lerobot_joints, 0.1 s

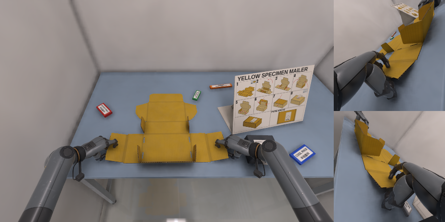R joints -11 32 -3 99 80 -50 -65, 473 -268 792, 22 25 -94, 62 71 34, 24, tips 18 18 108, 26 75 109, 6 44 75, -13 41 67. L joints -15 22 1 104 69 -50 -60, 469 270 793, 26 -22 -94, -71 61 -34, 25, tips 17 -18 108, 27 -75 109, 6 -44 75, -13 -40 67. Torso joints 742. Base. Head 0 50. Camera 127 0 1493, 64 0 -77, 0 -100 0
{"right_j1.pos": -11.2, "right_j2.pos": 31.6, "right_j3.pos": -3.3, "right_j4.pos": 99.3, "right_j5.pos": 80.0, "right_j6.pos": -50.5, "right_j7.pos": -65.1, "right_grip.pos": 25, "right_thumb_x.pos": 17.6, "right_thumb_y.pos": 18.1, "right_thumb_z.pos": 107.8, "right_index_x.pos": 26.5, "right_index_y.pos": 74.6, "right_index_z.pos": 109.3, "right_middle_x.pos": 5.6, "right_middle_y.pos": 43.6, "right_middle_z.pos": 74.6, "right_ring_x.pos": -13.1, "right_ring_y.pos": 40.6, "right_ring_z.pos": 66.7, "left_j1.pos": -15.4, "left_j2.pos": 22.3, "left_j3.pos": 1.4, "left_j4.pos": 103.7, "left_j5.pos": 68.9, "left_j6.pos": -49.9, "left_j7.pos": -59.6, "left_grip.pos": 26, "left_thumb_x.pos": 17.1, "left_thumb_y.pos": -18.1, "left_thumb_z.pos": 107.5, "left_index_x.pos": 26.6, "left_index_y.pos": -75.1, "left_index_z.pos": 109.3, "left_middle_x.pos": 5.6, "left_middle_y.pos": -43.9, "left_middle_z.pos": 74.9, "left_ring_x.pos": -13.1, "left_ring_y.pos": -40.1, "left_ring_z.pos": 66.7, "t1.pos": 742.4, "forward.pos": 0.0, "left.pos": 0.0, "turn_left.pos": 0.0, "pan.pos": 0.1, "tilt.pos": 50.0}

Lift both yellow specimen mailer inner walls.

{"right_j1.pos": -10.1, "right_j2.pos": 31.4, "right_j3.pos": -6.3, "right_j4.pos": 101.6, "right_j5.pos": 76.7, "right_j6.pos": -50.7, "right_j7.pos": -61.7, "right_grip.pos": 26, "right_thumb_x.pos": 17.7, "right_thumb_y.pos": 18.0, "right_thumb_z.pos": 107.8, "right_index_x.pos": 26.5, "right_index_y.pos": 74.6, "right_index_z.pos": 108.3, "right_middle_x.pos": 5.6, "right_middle_y.pos": 43.6, "right_middle_z.pos": 74.5, "right_ring_x.pos": -13.2, "right_ring_y.pos": 40.6, "right_ring_z.pos": 67.1, "left_j1.pos": -14.5, "left_j2.pos": 22.0, "left_j3.pos": -1.9, "left_j4.pos": 105.7, "left_j5.pos": 65.5, "left_j6.pos": -50.7, "left_j7.pos": -56.9, "left_grip.pos": 26, "left_thumb_x.pos": 17.0, "left_thumb_y.pos": -17.9, "left_thumb_z.pos": 107.5, "left_index_x.pos": 26.5, "left_index_y.pos": -75.9, "left_index_z.pos": 110.1, "left_middle_x.pos": 5.6, "left_middle_y.pos": -43.9, "left_middle_z.pos": 75.2, "left_ring_x.pos": -13.1, "left_ring_y.pos": -39.8, "left_ring_z.pos": 66.1, "t1.pos": 742.4, "forward.pos": 0.0, "left.pos": 0.0, "turn_left.pos": 0.0, "pan.pos": 0.0, "tilt.pos": 50.0}
